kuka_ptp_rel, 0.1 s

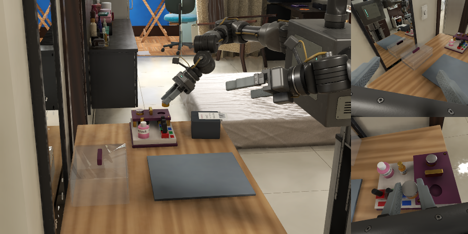R joints 79 69 -87 131 -51 -44 -52, 534 -354 982, 74 8 -67, 10 -99 0, 28. L joints 19 72 34 126 -70 17 -106, 460 395 1244, 71 -62 -32, -70 -61 -38, 110. Torso joints 744. Base. Camera 801 1455 1577, -16 -93 -34, -99 16 1

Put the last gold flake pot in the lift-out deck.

R: PTP_REL {A1 -2.35, A2 0.77, A3 -0.13, A4 -1.76, A5 3.69, A6 -0.60, A7 -2.64}
R: GRIP(21.7)
L: PTP_REL {A1 -0.03, A2 -0.02, A3 0.00, A4 -0.10, A5 -0.01, A6 0.02, A7 -0.10}
